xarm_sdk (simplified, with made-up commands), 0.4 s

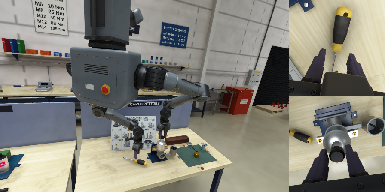R 390 -258 231, 0 0 -100, 64 -77 0, 36. L 275 -90 74, 1 -1 -100, -100 -8 -1, 46. Base. Camera -579 -428 841, 90 33 -27, 37 -93 9
right.set_servo_cartesian([390.3, -258.3, 230.7, -179.9, 0.2, 39.9])
right.set_gripper_position(329)
left.set_servo_cartesian([274.5, -89.8, 73.6, -179.7, -0.3, -85.3])
left.set_gripper_position(413)
base.move(0.0, 0.0, 0.0)

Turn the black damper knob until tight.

right.set_servo_cartesian([390.3, -257.7, 231.0, -180.0, 0.2, 92.9])
right.set_gripper_position(3)
left.set_servo_cartesian([274.7, -89.9, 73.6, -179.7, -0.3, -85.3])
